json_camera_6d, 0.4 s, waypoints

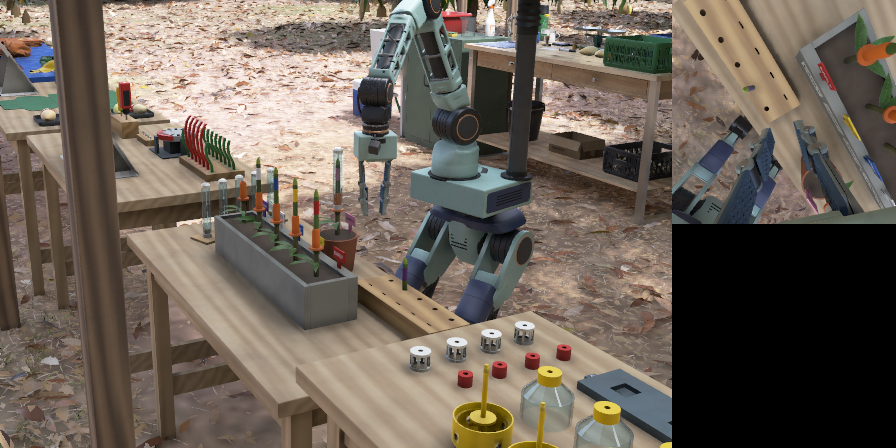R 93 -44 2080, -1 95 32, -98 6 -19, 32. Camera 1550, 1 -95 -31
{"arm": {"position": [0.093, -0.044, 2.080], "rotation": [0.195, 0.313, -0.929, -0.981, 0.056, -0.186], "gripper": 0.032}}

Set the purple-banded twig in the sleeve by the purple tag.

{"arm": {"position": [0.171, 0.052, 2.055], "rotation": [0.460, 0.279, -0.843, -0.888, 0.136, -0.440], "gripper": 0.032}}
